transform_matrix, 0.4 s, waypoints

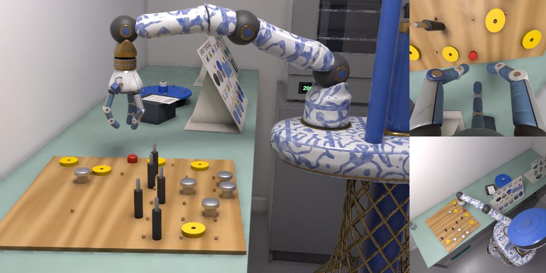R 631 281 124, 0 1 -100, 86 -51 0, 39, tips 0 -27 147, 24 14 147, -24 14 147. Base. Camera 262 1571 530, 11 -94 -32, -99 -12 2
matrix: 0.507 0.862 0.002 0.631 0.862 -0.507 0.008 0.281 0.008 -0.003 -1.000 0.124; gripper: 0.039; thumb: 0.000 -0.027 0.147; index: 0.024 0.014 0.147; middle: -0.024 0.014 0.147
base: 0.000 0.000 0.000

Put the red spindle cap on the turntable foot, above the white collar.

matrix: 0.507 0.862 0.002 0.631 0.862 -0.507 0.009 0.281 0.009 -0.003 -1.000 0.124
base: 0.000 0.010 0.000
